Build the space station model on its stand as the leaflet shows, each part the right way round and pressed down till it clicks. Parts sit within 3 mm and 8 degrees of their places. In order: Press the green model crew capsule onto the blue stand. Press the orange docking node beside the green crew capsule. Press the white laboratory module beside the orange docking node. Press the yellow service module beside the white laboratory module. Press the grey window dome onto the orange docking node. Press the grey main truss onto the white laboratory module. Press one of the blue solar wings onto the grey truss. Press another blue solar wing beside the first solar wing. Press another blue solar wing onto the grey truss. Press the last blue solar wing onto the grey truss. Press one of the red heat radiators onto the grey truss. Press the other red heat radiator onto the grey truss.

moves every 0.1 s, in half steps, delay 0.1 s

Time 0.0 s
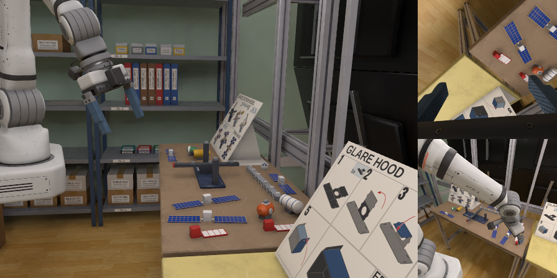C512 R449535458539592499545482587110e367433511

hold
B503500503
B512500512
B523501524
B533501538
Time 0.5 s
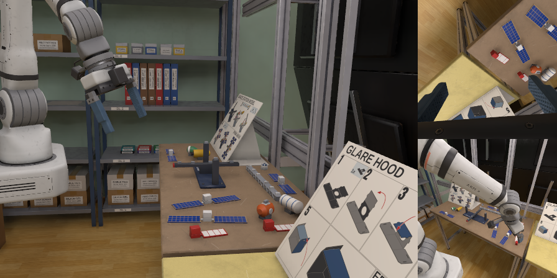C512 R454535462539592499543482588110e371433514

R503500503 B541501549
R500500500 B546502559
B548502564
R501500503 B545502565
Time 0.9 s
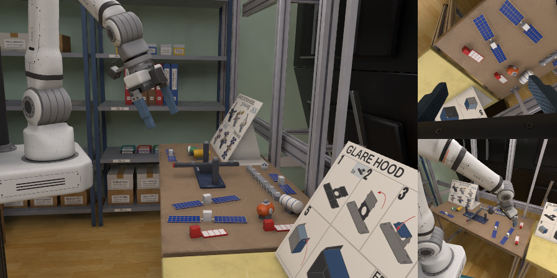C512 R476535482539592503535482592110e387433524

B540503562
B531504553
B520504538
hold
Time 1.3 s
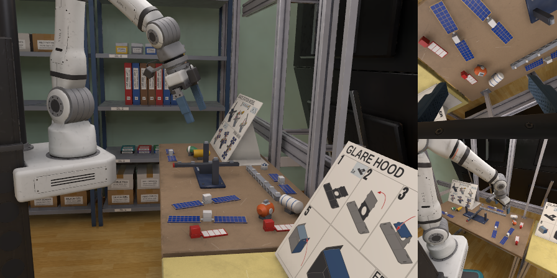C512 R492535502538592508523482596110e399433533

R495500496
hold
R501500498
hold
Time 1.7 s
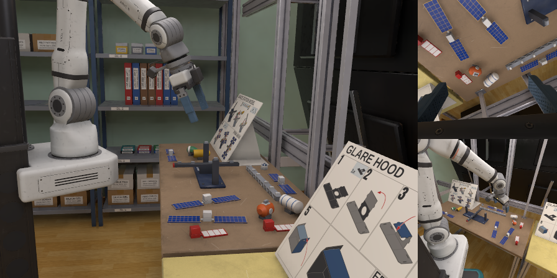C512 R492535502538592508522482596110e399433533

hold
hold
hold
hold
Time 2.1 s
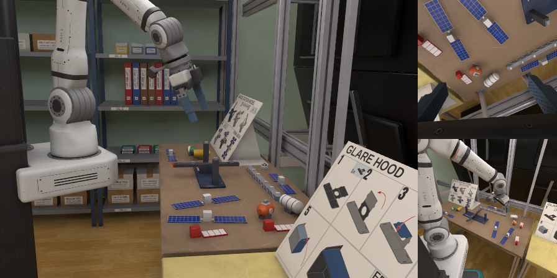C512 R492535501538592508522482596110e399433533

B500500500
R500508500e500508500
R498520499e500520500
R502532501e500534500
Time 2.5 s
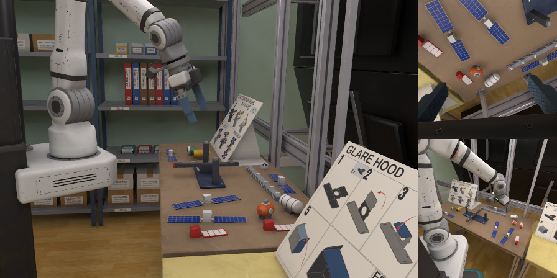C512 R491537501538592508522482596110e398435533

R502542501e500542500
R498552499e504546497
R500556500e505544498
R502548501e503544499
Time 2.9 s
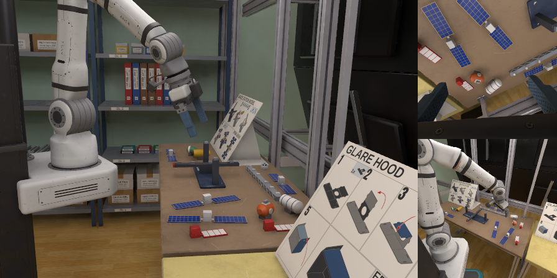C512 R492548501538592508523482596110e399444533

R500542500e500544500
R498540499e499542502
R500542500e500542500
R500542500e500542500
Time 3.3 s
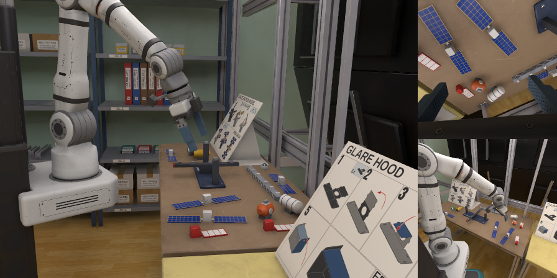C512 R492557501538592508523482596110e400453533

R500542500e500542500
R500540500e500542500
R500540500e500542500
R500538500e497542501
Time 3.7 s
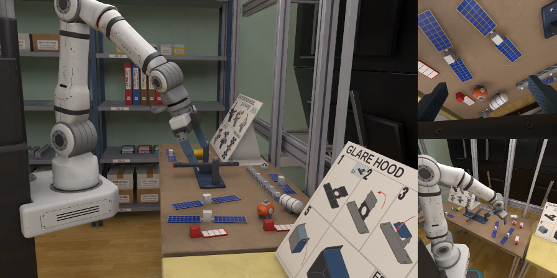C512 R492566502538592508522482596110e400462533

R500542500e500542500
R500540500e500542500
R500532500e495542502
R500516500e494530504
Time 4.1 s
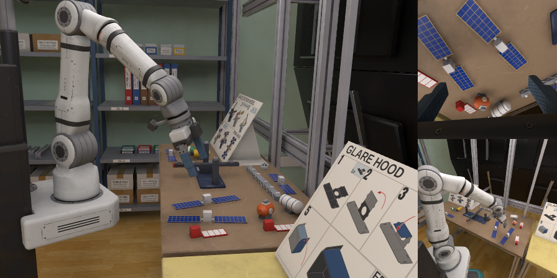C512 R492574502538592508522482596110e399471533

hold
hold
hold
hold
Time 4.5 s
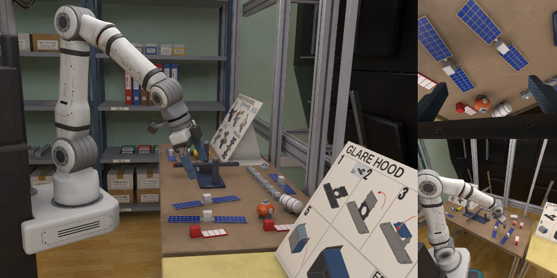C512 R492574502538592508522482596110e399472533

hold
R494474499
R487450503498494499460
R482452518487474498460
R481474535479454498460
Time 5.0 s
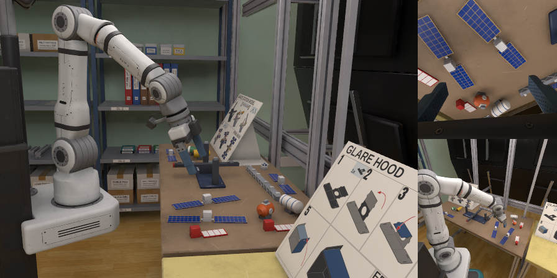C512 R490567502539592508519483597110e393472536

R482492547475442497460
R482502551473438496460
R483506552472436498460
R483508552472436498500
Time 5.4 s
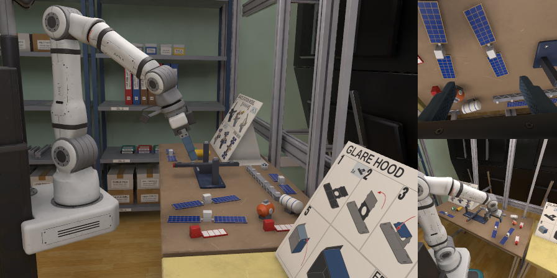C512 R486566512538592507476503597077e385472539

R482508549475438497500
R482508551475438497500
R482506551474438498500
R483506552474438498500
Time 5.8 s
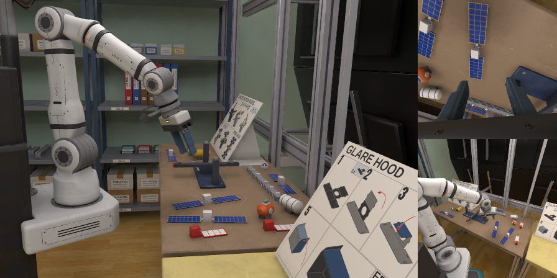C512 R482568523537593506436521574050e379473540

R483508552474436498500
R483508552475436497500
R482506551474438498500
R484506550474438498500
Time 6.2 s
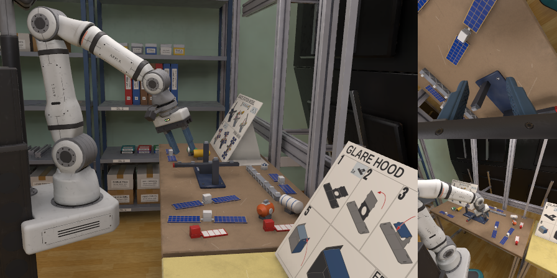C512 R478570533536593505411533532050e374473538

R484506550476436499500
R485508553476436499500
R485508553476438499500
R487508554476438499500
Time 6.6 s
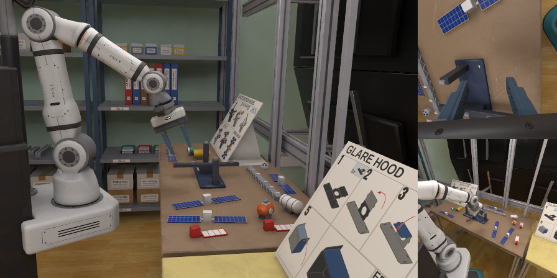C512 R475571544535593503408535482050e372474535

R487506554476438499500
R487506554476436499500
R489508555476436499500
R491508556476436499500
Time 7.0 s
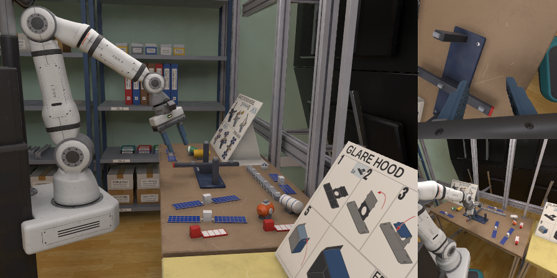C512 R472572555535594503428528437050e373474532

R491508556476438499500
R491508556476438499500
R492508556477436502500
R494506557477436502500
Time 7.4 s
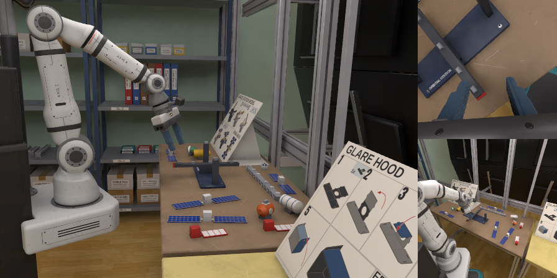C512 R470574567534594501465514407050e379473531

R497506556476436499500
R497506556476436499500
R496508558477436502500
R496508558477438502500
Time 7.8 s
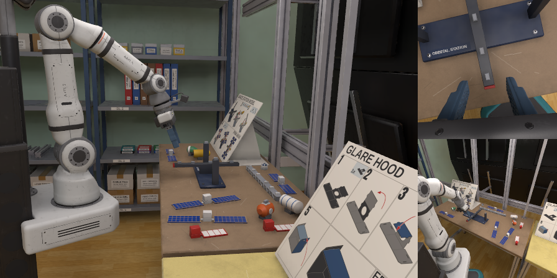C512 R470575577534594500506498400050e384472533

R499508557478438500500
R499508557478436500500
R500508558477436502500
R502508559477436502500
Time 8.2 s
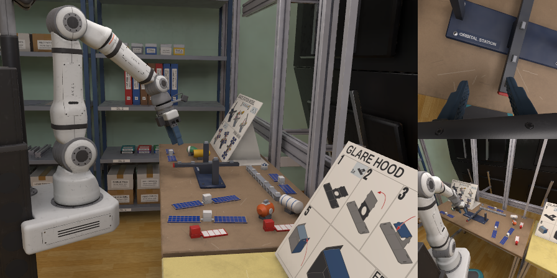C512 R469577591533595500556480419050e393472539

R502508559477436502500
R501506561477436502500
R503506562477436502500
R506508561477436502500
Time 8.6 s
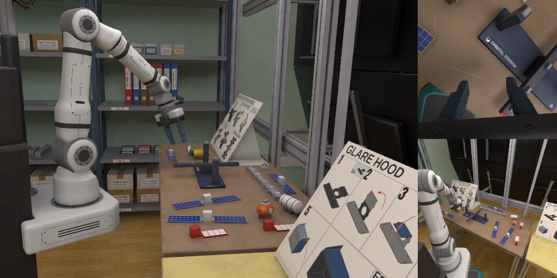C512 R470579603531595498586471458050e400473548

R507508559479436503500
R506508561479436503500
R506508561479436503500
R506508561477436502500
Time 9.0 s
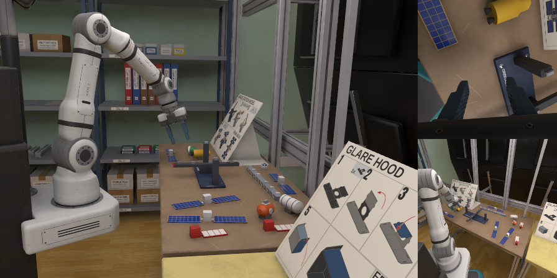C512 R471580616530595497595470507050e406475557

R505506558479436503500
R506506561479434503500
R506508561479434503500
R506508561479436503500
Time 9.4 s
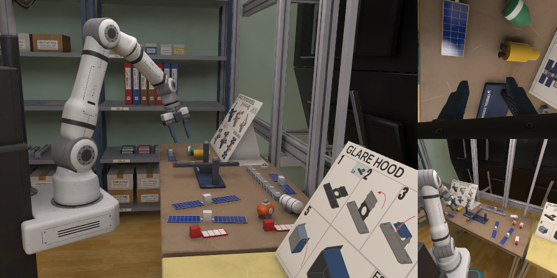C512 R472582629530595496581477554050e411479567

R506508561479436503500
R506506561479436503500
R507506559480438504500
R506506552483442503500
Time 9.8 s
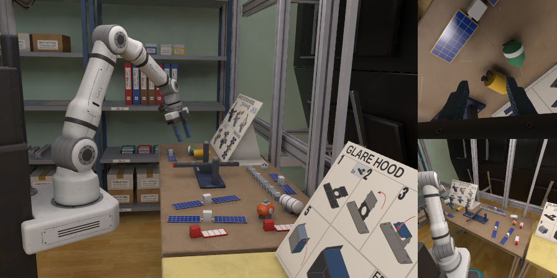C512 R474583642529596495547490588050e415483577

R504506542486454502500
R502504528490468502500
R502502514495484502500
hold
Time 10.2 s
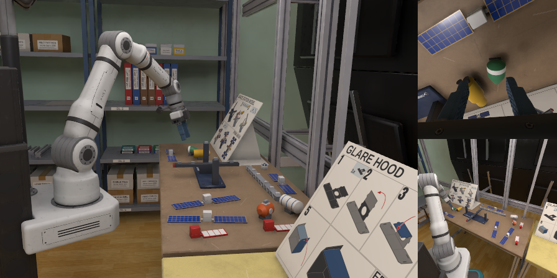C512 R475584650529596495519500598050e416486582

hold
hold
R508518506501504498508
R518538513501508498500
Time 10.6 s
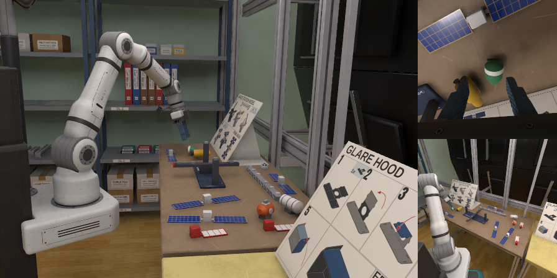C512 R475586651529596494519500598050e417487583

R522550513501508498500
R520546505500506500500
R513542500
R512540499
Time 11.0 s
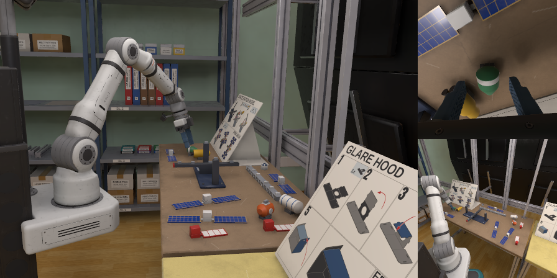C512 R479596652529596493523500597058e421492588

R513536497
R511532496
R505520498
hold
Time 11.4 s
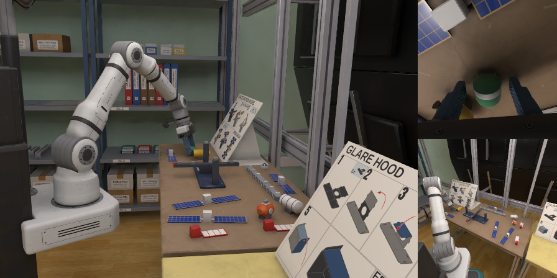C512 R481602652529596493523500597058e424494591

hold
hold
R500498500500500500460
R500498500500500500460
R500500500500500500460
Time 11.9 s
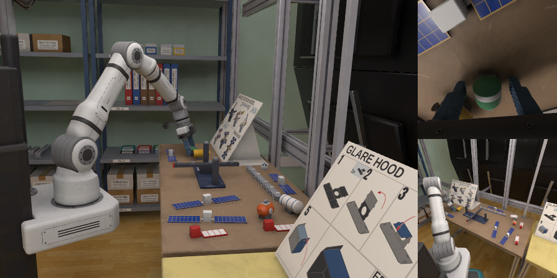C512 R481602652529595493523500597052e424494591

R500500500500500500460
R500500500500500500461
hold
hold
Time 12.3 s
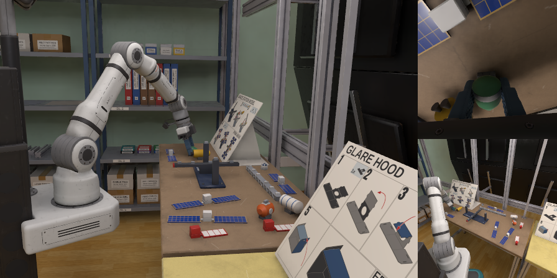C512 R481602652529595493523500597033e424494591

hold
R500470500
R499440497501502498500
R498412490504508500500
R496408480505520503500
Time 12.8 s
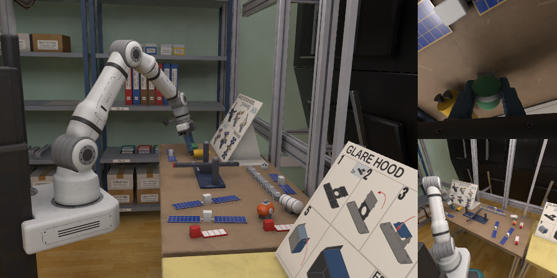C512 R481594652529595493524499597033e421490586

R496432462510538507500
R494466448513554509500
R496488440515562510500
R494496439514564512500
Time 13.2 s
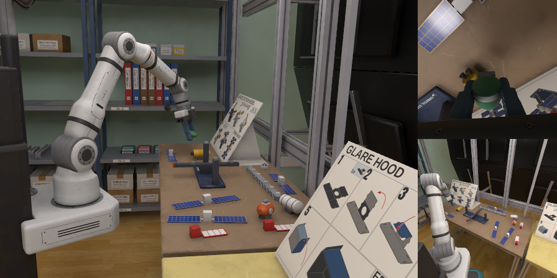C512 R480582643523597493553493585033e419485577

R492498438513564511500
R492498438511564510500
R492498438508564511500
R492500438507564512500
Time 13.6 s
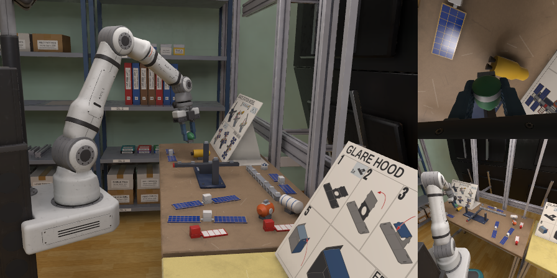C512 R478582630512599494586492550033e418481569

R492500438505566512500
R492498438504566511500
R492498438502566510500
R492498438499564511500
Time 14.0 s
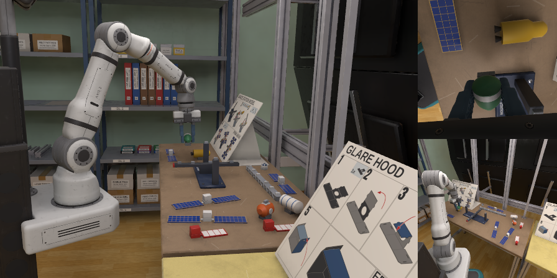C512 R477581617502600495600499504032e417479563

R493498441499564511500
R494498439497566510500
R492498438495566511500
R492498438495564511500
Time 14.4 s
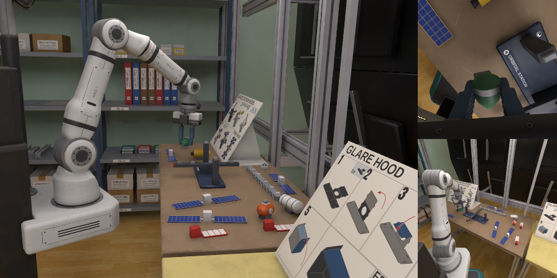C512 R475581604492600495590506457032e416477557

R492498438492564512500
R492498438490564511500
R492496438488564512500
R492496438488564512500
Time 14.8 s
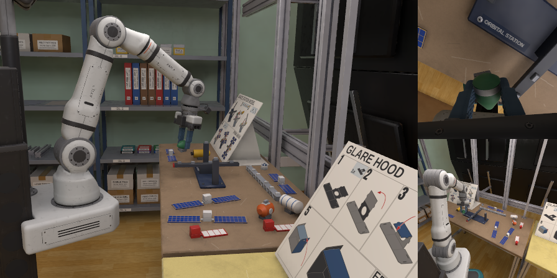C512 R474581592481598496559508420032e416476552

R493498441486562511500
R493500445486556511500
R496512462488540507500
R498524477494522504500
